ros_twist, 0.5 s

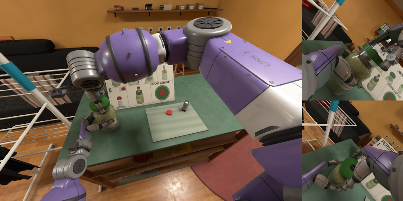R 530 58 178, 0 -1 -100, 98 18 0, 94, tips 15 -7 124, 24 103 125, 6 100 125, -10 41 66. L 528 63 91, 50 -86 -14, -86 -50 0, 90, tips 15 3 125, 21 -102 125, 4 -101 125, -12 -100 122. Base. Head -23 44. Camera 163 -32 491, 66 -27 -70, -38 -92 0

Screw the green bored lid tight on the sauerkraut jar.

right_twist: {linear: {x: 0.002, y: -0.001, z: 0.001}, angular: {x: 0.01, y: 0.00, z: 1.30}}
right_gripper: {position: 0.082}
right_thumb: {thumb_x: 0.000, thumb_y: 0.010, thumb_z: 0.000}
right_index: {index_x: 0.000, index_y: -0.012, index_z: 0.001}
right_middle: {middle_x: 0.000, middle_y: -0.010, middle_z: 0.000}
right_ring: {ring_x: 0.000, ring_y: 0.000, ring_z: 0.000}
left_twist: {linear: {x: 0.000, y: 0.000, z: 0.000}, angular: {x: 0.00, y: 0.00, z: 0.00}}
left_gripper: {position: 0.075}
left_thumb: {thumb_x: 0.000, thumb_y: 0.000, thumb_z: 0.000}
left_index: {index_x: 0.000, index_y: 0.000, index_z: 0.000}
left_middle: {middle_x: 0.000, middle_y: 0.000, middle_z: 0.000}
left_ring: {ring_x: 0.000, ring_y: 0.000, ring_z: 0.000}
cmd_vel: {linear: {x: 0.000, y: 0.000}, angular: {z: 0.000}}
head: {pan: 0.00, tilt: 0.00}
